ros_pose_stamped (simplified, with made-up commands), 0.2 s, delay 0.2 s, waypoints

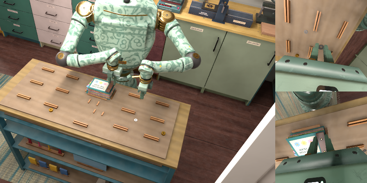R 307 -45 84, 1 0 -100, 25 97 0, 24. L 447 144 139, 0 -1 -100, -98 19 0, 17. Base. Camera 1417 66 1166, -70 3 -72, -5 99 10
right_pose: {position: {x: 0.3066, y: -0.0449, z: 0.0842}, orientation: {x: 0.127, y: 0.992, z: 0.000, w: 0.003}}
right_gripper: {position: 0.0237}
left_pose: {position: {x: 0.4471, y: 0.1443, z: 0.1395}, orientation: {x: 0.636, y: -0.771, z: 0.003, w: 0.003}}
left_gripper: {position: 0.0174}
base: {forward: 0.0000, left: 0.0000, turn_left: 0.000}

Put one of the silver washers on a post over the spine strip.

right_pose: {position: {x: 0.3066, y: -0.0449, z: 0.0802}, orientation: {x: 0.126, y: 0.992, z: 0.000, w: 0.003}}
right_gripper: {position: 0.0188}
left_pose: {position: {x: 0.4466, y: 0.1434, z: 0.1397}, orientation: {x: 0.631, y: -0.776, z: 0.000, w: 0.001}}
left_gripper: {position: 0.0000}
base: {forward: -0.0001, left: -0.0002, turn_left: 0.000}
